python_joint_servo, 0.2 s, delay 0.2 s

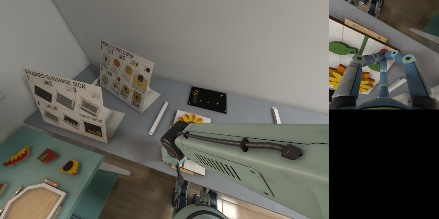R joints -54 -3 140 -16 37 -22, 162 232 45, 0 2 -100, 4 100 2, 4, tips 0 -10 144, 10 4 144, -9 4 143. Torso joints 117. Base. Camera 58 232 574, 53 18 -83, 32 -95 0
arm.servo_j([-0.939, -0.060, 2.438, -0.278, 0.640, -0.378])
arm.gripper.move(0.004)
arm.move_thumb(0.000, -0.010, 0.144)
arm.move_index(0.010, 0.004, 0.144)
arm.move_middle(-0.009, 0.004, 0.143)
torso.move(0.117)
base.move(0.000, 0.000, 0.000)

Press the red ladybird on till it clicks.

arm.servo_j([-0.953, -0.119, 2.436, -0.279, 0.653, -0.375])
arm.gripper.move(0.048)
arm.move_thumb(0.000, -0.035, 0.146)
arm.move_index(0.031, 0.017, 0.147)
arm.move_middle(-0.030, 0.018, 0.147)
